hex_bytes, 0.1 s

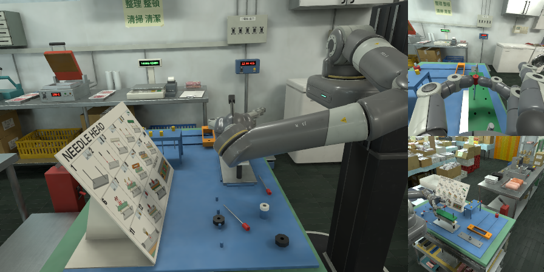R 87 261 832, 8 9 99, 100 -1 -8, 7, tips 0 -17 157, 30 99 175, 0 13 160, -30 99 175. Base. Camera 458, -1 35 94, 100 3 0

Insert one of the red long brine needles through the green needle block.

7D27FE80D7FF6A9801FFF800800800800800800800800800800800800800800800
